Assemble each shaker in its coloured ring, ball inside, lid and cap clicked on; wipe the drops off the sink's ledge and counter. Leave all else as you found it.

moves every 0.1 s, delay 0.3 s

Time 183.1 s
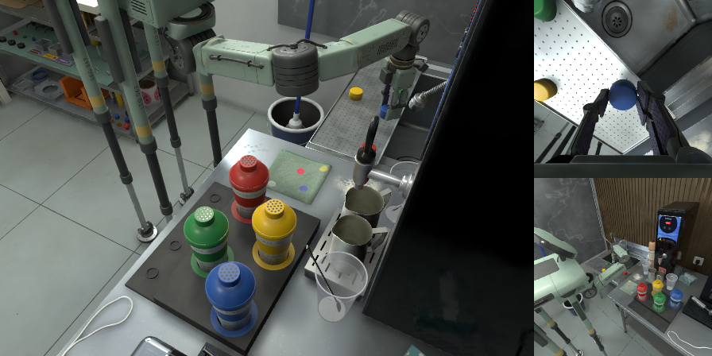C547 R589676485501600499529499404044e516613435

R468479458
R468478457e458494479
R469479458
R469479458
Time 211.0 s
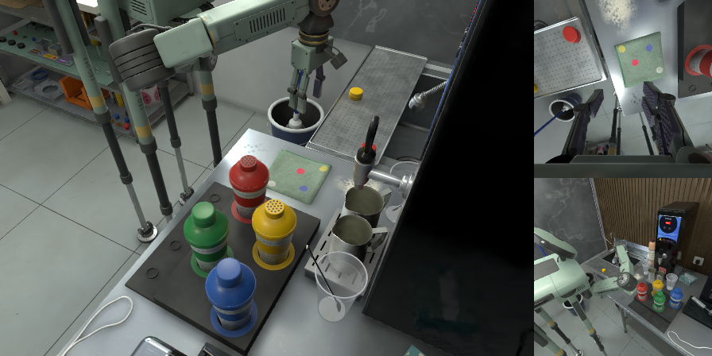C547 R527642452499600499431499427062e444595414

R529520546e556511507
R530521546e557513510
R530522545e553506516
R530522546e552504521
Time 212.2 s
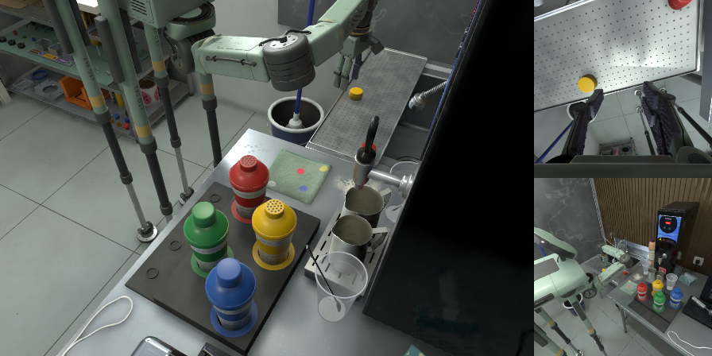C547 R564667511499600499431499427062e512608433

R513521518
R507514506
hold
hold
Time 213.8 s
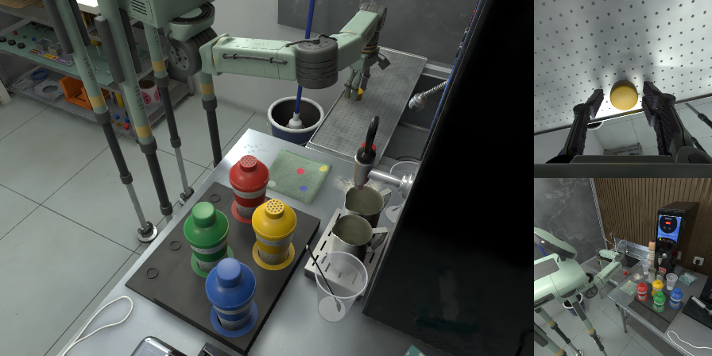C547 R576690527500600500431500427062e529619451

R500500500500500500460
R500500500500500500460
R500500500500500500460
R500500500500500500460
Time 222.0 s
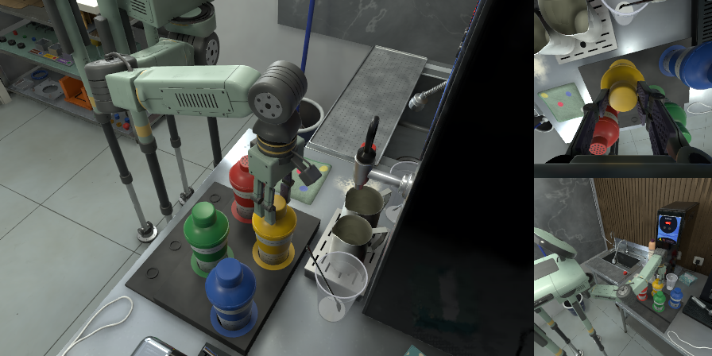C547 R505643369500600499431499427043e430607412

R501497500
R500495500
R500493500
hold
hold
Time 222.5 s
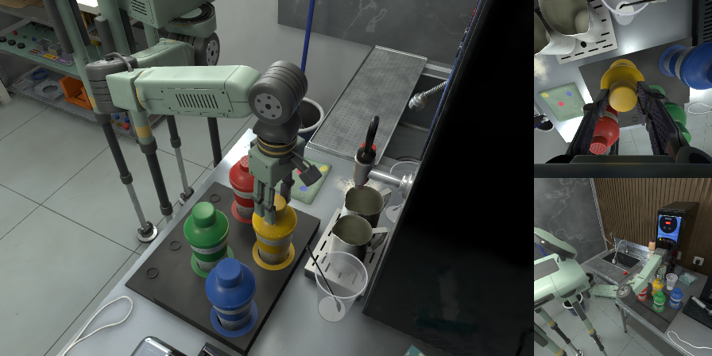C547 R505642369500600500431500427043e430607412

hold
hold
hold
hold
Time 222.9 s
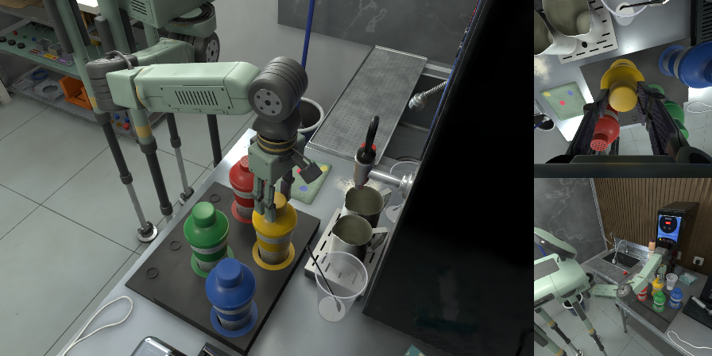C547 R505641369500600500431500427043e430606413

hold
hold
hold
R500502500
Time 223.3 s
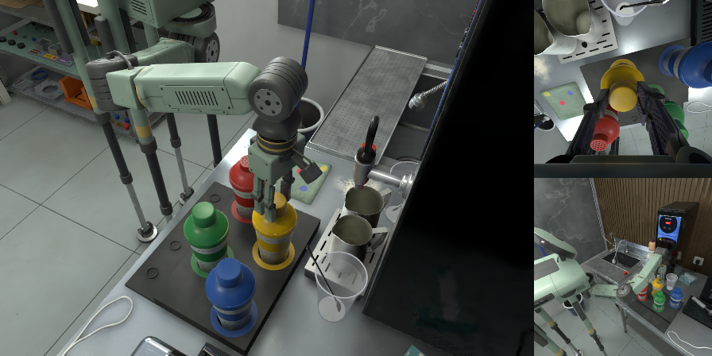C547 R505641369500600500431500427043e430606413

R500504500
R500504500
R500504500500500500519
hold
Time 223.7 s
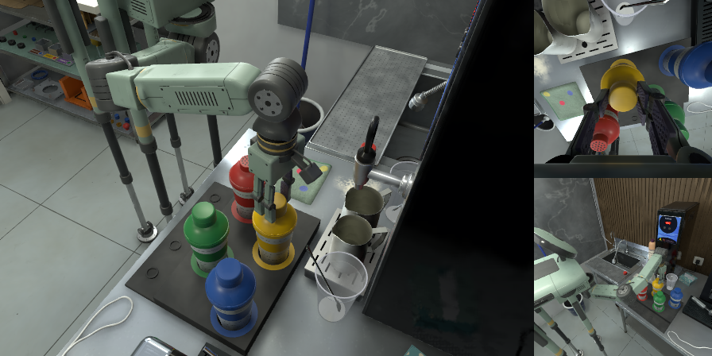C547 R505642369500600500431500427043e430606413

hold
hold
hold
hold
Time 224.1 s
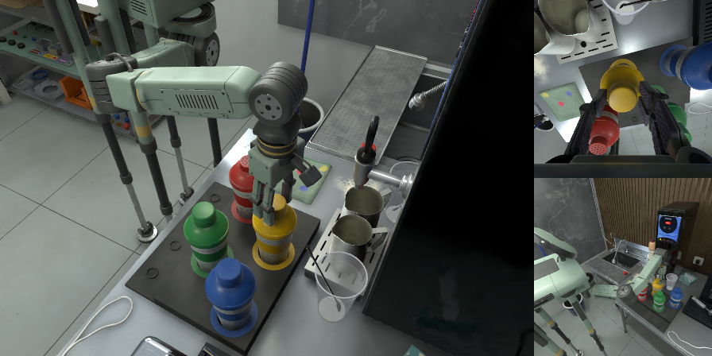C547 R505643369500600500431500427055e430607412

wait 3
R500492500
R500484502
R501476508
R502473516
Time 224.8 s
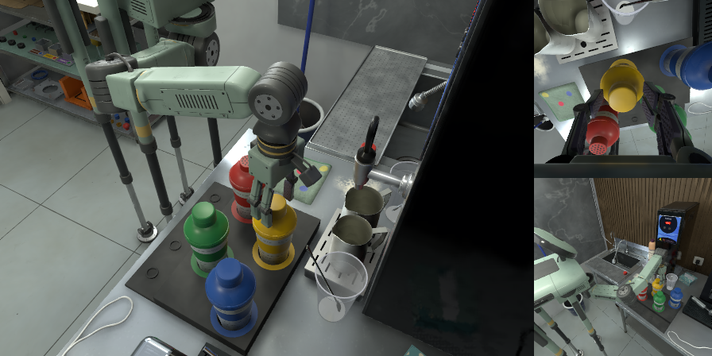C547 R505643369500600500431500427062e430607412

R504479527
R505490537
R509502544
R514511547
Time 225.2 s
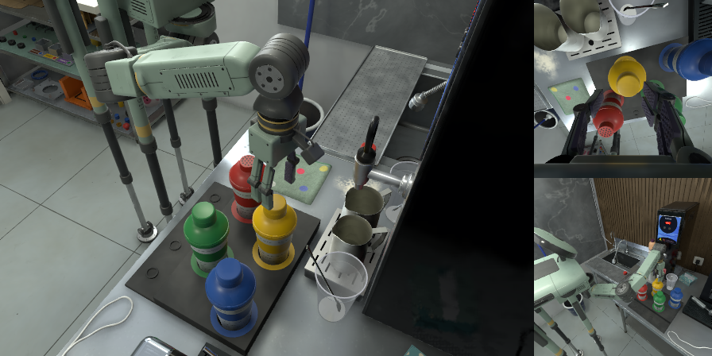C547 R505633373500600500431500427062e430602414

R521516543
R528517539
R534517531
R535517525
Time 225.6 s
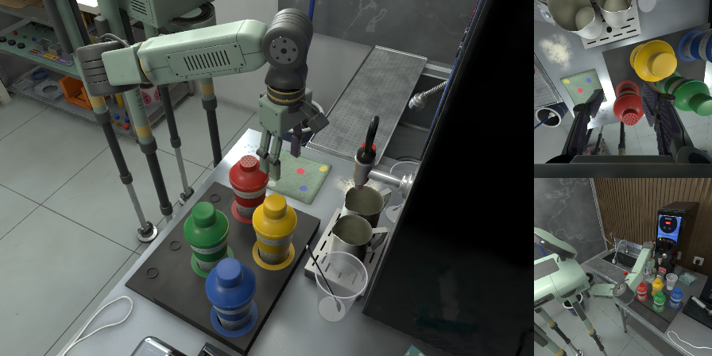C547 R510634392500600499431499427062e427600416

R529514516
R521509509
R511504503
hold
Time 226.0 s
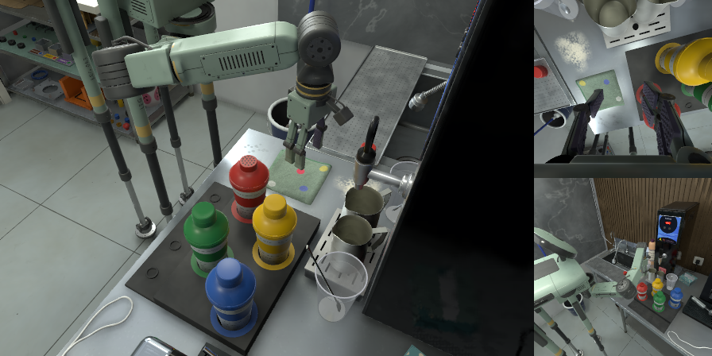C547 R523641404499600500431499427062e435600414

hold
hold
hold
B499501500
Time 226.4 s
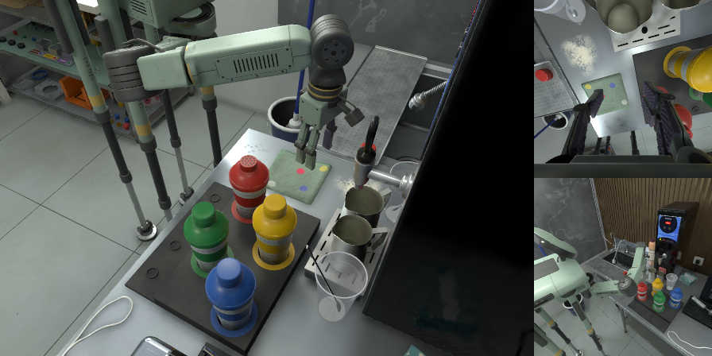C547 R527643405500600500431500427062e439601413

B492505500
B480513499
B471520499
B469522499
B477516499
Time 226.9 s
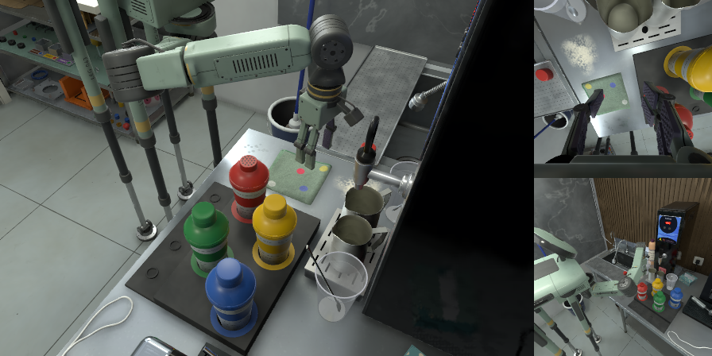C547 R527643406500600500431500427062e439601414

hold
hold
hold
hold
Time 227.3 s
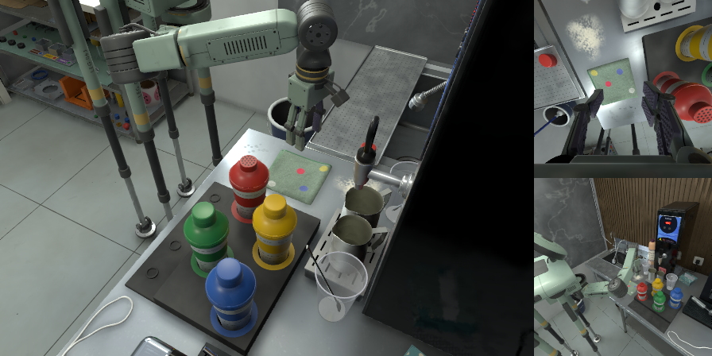C547 R522642420500600500431500427062e434601427

hold
hold
hold
R505503504
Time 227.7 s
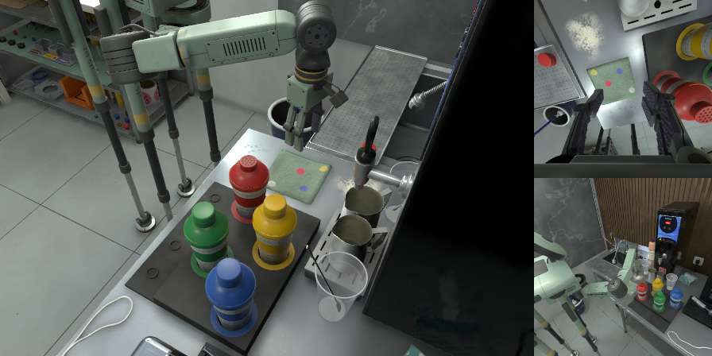C547 R522643419500600500431500427062e434601427

R511507509
R521513516
R529518522
R534522527
R538524530
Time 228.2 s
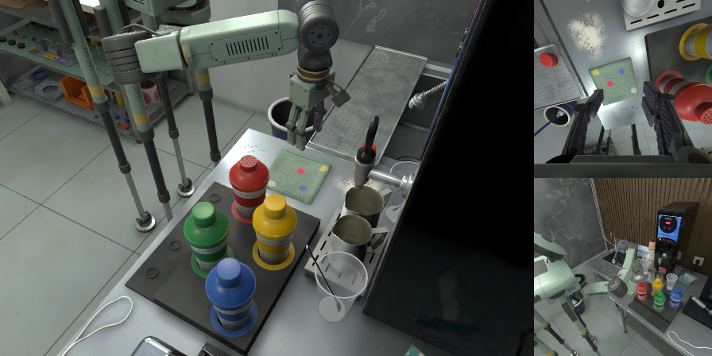C547 R524644421500600500431500427062e436601427

R538525530
R538524530
R538523529
R538523529
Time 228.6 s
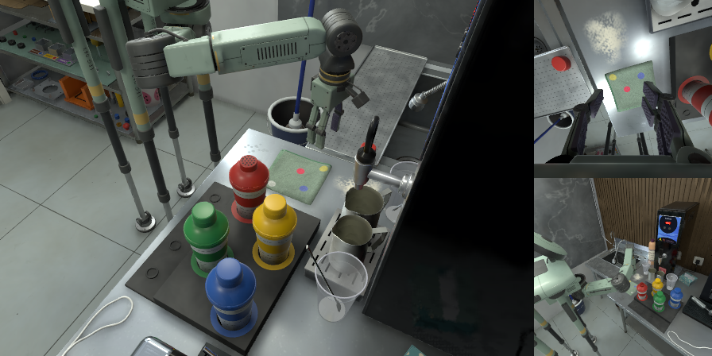C547 R538653432499600500431500427062e449603425

R538524530
R538524530
R537524529
R534524527
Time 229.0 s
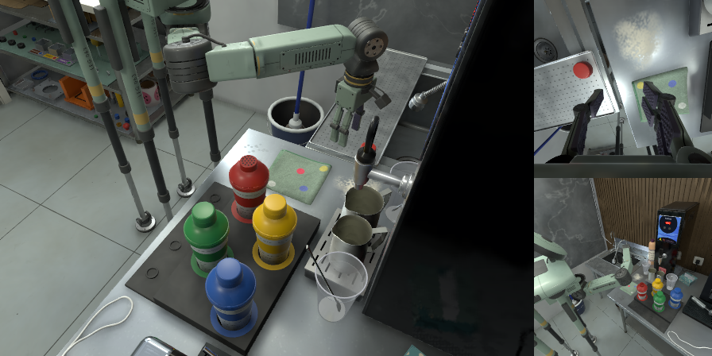C547 R554663444499600500431499427062e466606426

R525523519
R514521511
R506513504
R502504501
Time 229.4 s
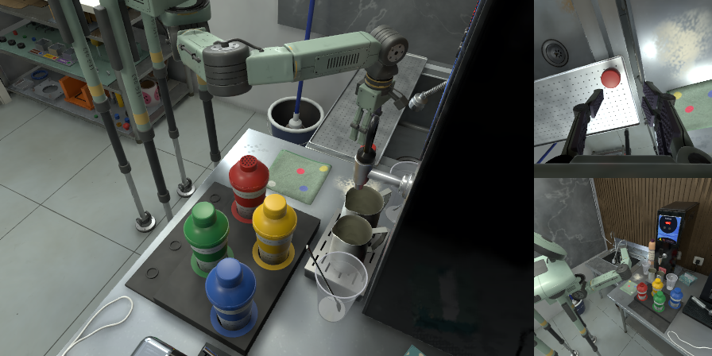C547 R569673457499600500431499427062e483610430

hold
hold
hold
R501510499
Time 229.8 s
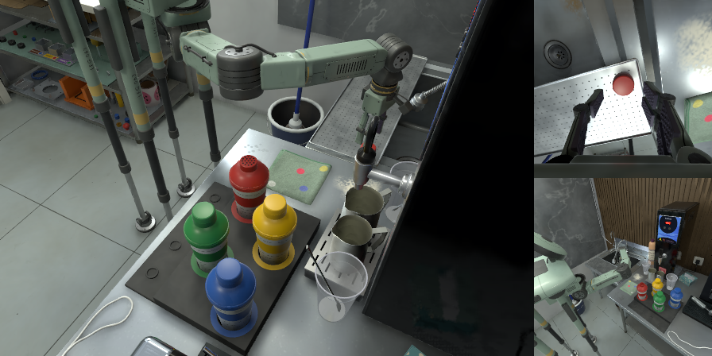C547 R573679460500600500431500427062e487613432

R502519498
R502524499
R501521499
R500515500
R500510500
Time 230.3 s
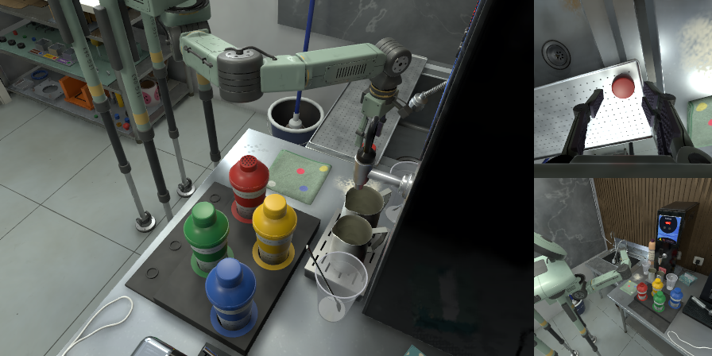C547 R573683459500600500431500427062e488615431

R500505500
hold
hold
R500499500500499500460
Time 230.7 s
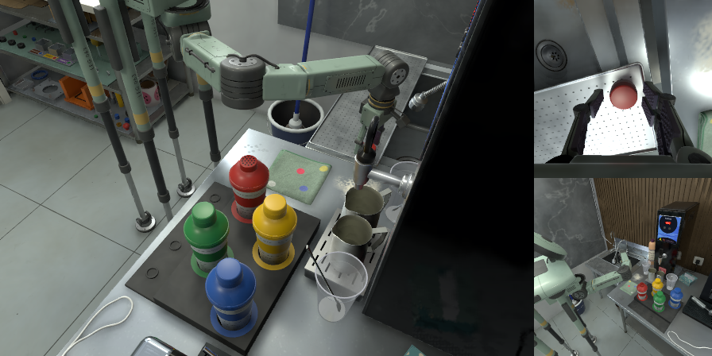C547 R574689459500600500431500427062e488618431

R500499500500499500460
R500500500500500500460
R500500500500500500460
R500500500500500500460
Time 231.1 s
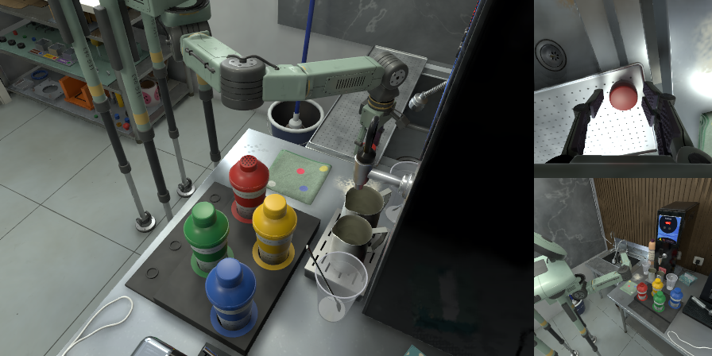C547 R573690459500600500432500427060e488618431

R500500500500500500490
R500500500500500500490
R500500500500500500490
hold
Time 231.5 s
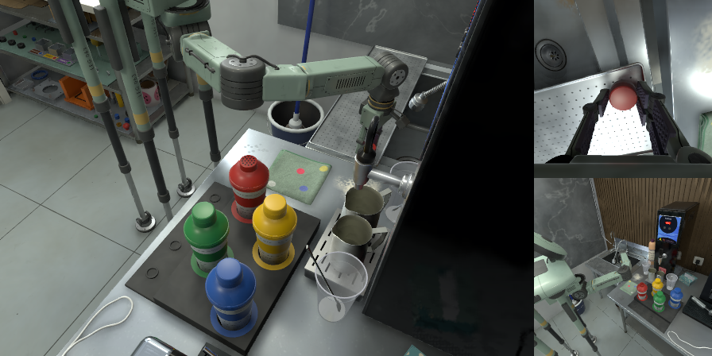C547 R573690459500600500432500427044e488618431

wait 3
R500493500
R498484499
R491473495e489490497
R483467490
R472467483
R463470478
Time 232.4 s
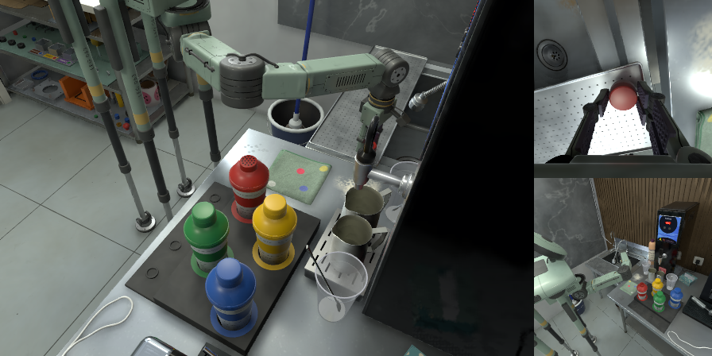C547 R573687459500600500432500427044e488617431

R458473475
R457475474
R456476473
R455475473
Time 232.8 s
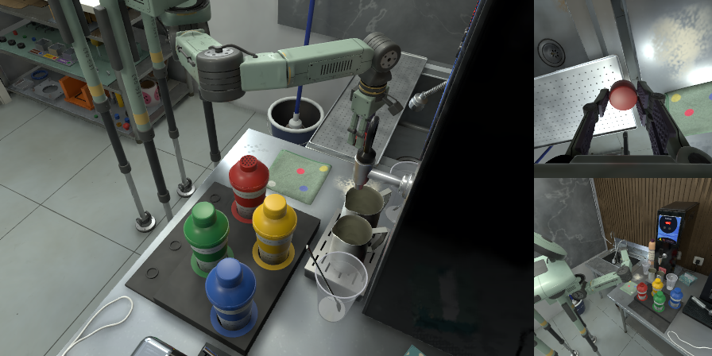C547 R562674453501600500432500427044e475611427

R456475474
R455474473
R456475474
R456476474
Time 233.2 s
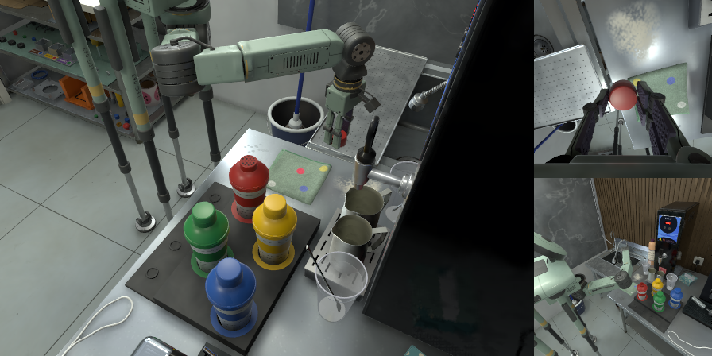C547 R544663442501600500432500427044e455605425

R456475473e460498507
R456475473
R456475473
R456475473
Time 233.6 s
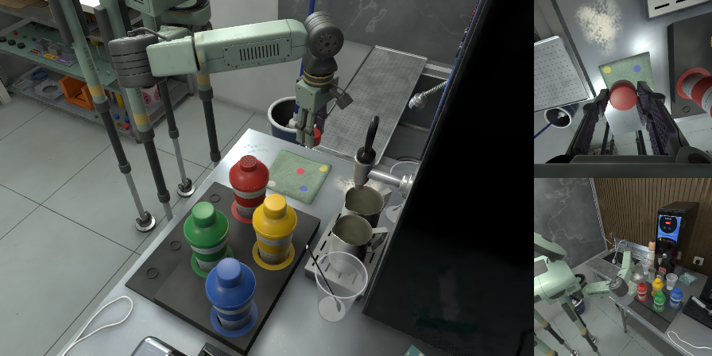C547 R526652430501600500432500427044e436602426

R455474473
R456476474
R459478475
R463482477
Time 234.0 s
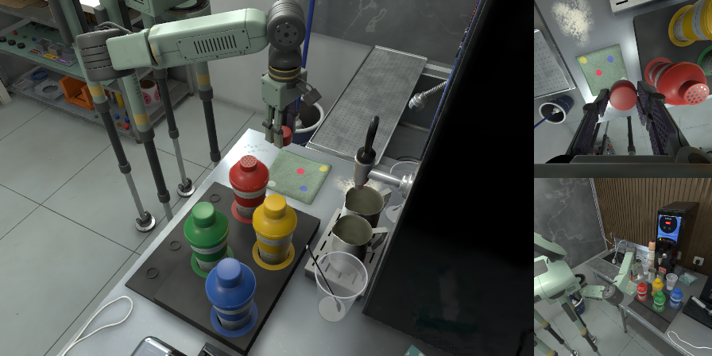C547 R507642419501600500432500427044e420601431

R472490483
R480498488
R490504494
R497506498
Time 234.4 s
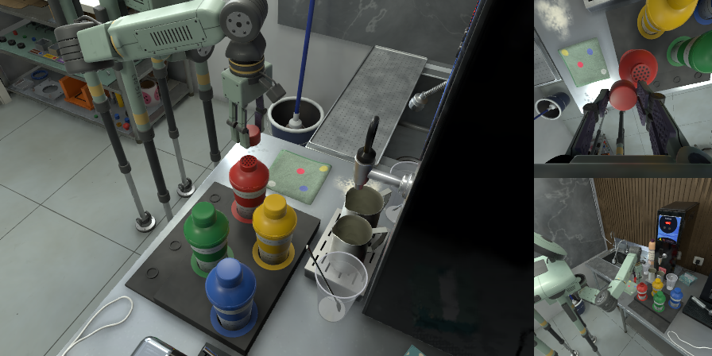C547 R490632409501600500432500427044e409601435

hold
hold
R500500500
hold
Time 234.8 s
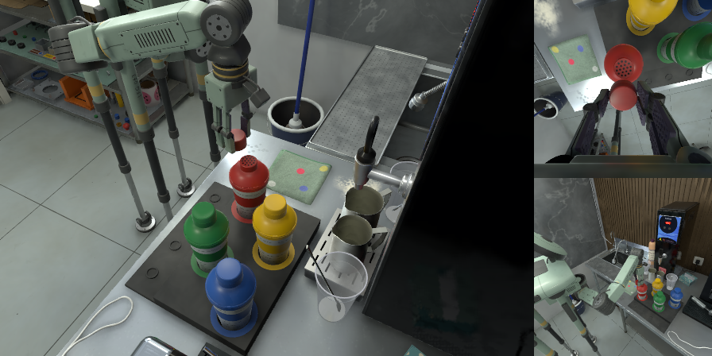C547 R485633406500600500432500427044e406602437

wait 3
R502501497
R505502495
R509505491
R512506488
R513507487
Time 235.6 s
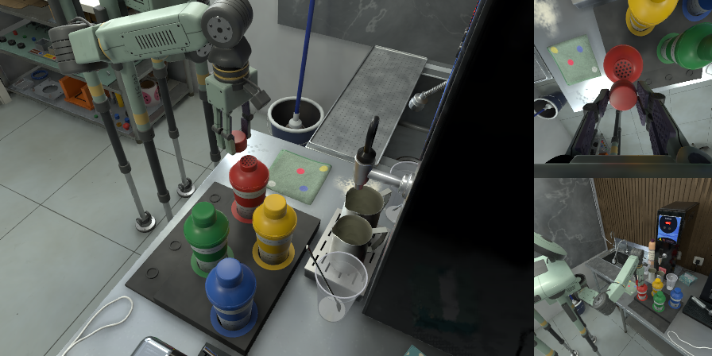C547 R485633405500600500432500427044e406602436

R511509489
R506511494
R502512498
R500513500
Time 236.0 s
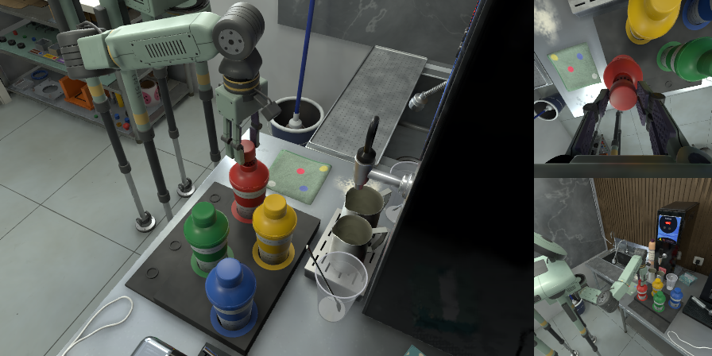C547 R490636400500600500432500427044e411603434

R500512500
R500511500
R500509500
R500510500
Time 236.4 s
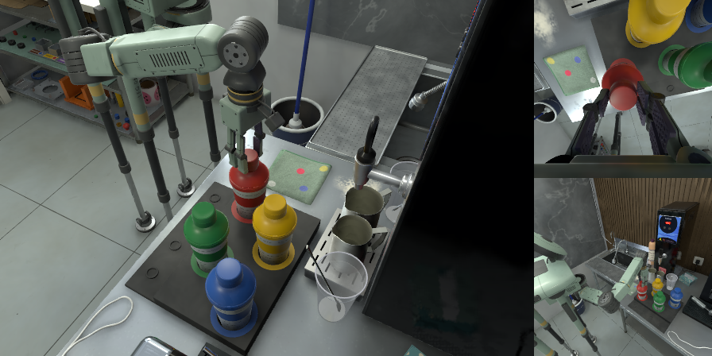C547 R491641399500600500432500427044e411605432

R500511499
R500511499
hold
hold
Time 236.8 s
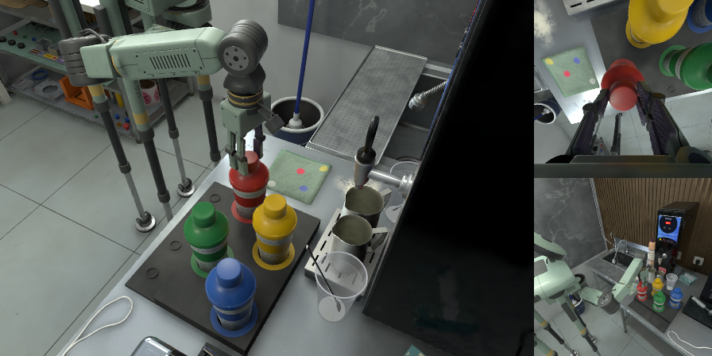C547 R491642399500600499432500427044e411606432

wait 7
R500506500
R500504500
R500500500
R500497500
R500495500
R500494500
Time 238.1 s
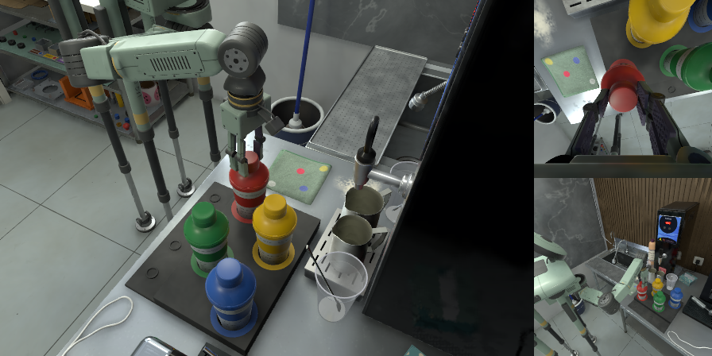C547 R491643399500600500432500427044e411606432

R500496500
hold
hold
R500501500
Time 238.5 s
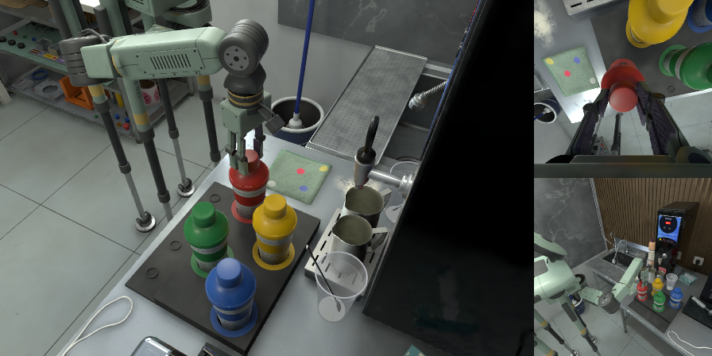C547 R491642399500600500432500427044e411606432

R499503500
R499505500
R500505500500500500518
hold
hold
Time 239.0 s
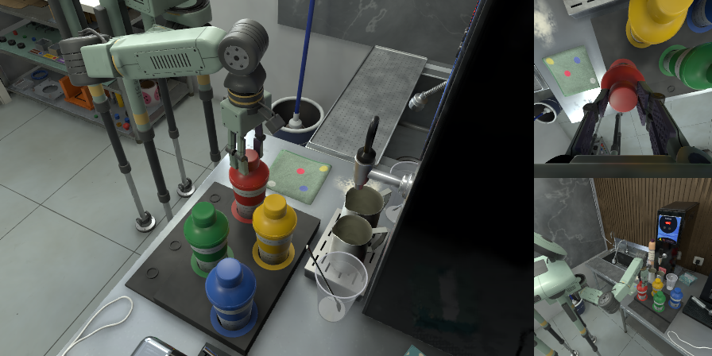C547 R491642399500600500432500427044e411606432

hold
hold
hold
hold
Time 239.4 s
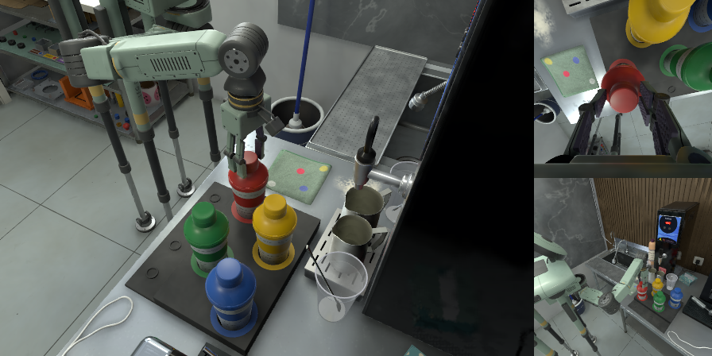C547 R491643399500600500432500427056e411606432

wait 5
R500493500
R501485501
R504476505500499500500
R508473510500498500518
R515477517500496500500
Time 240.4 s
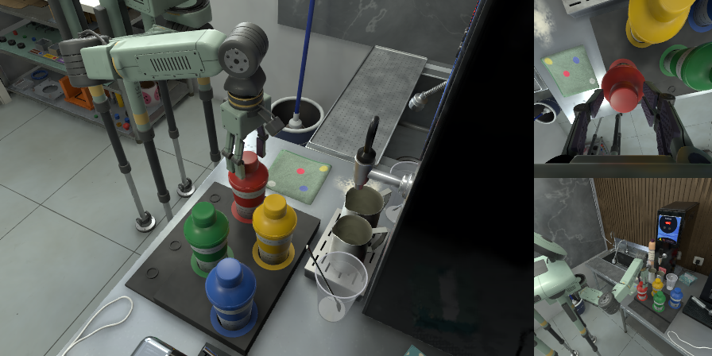C547 R491642399500600500432500427062e411606432

R520487522500494500500
R526502528500492500500
R527515531500492500500
R528524533501492500500
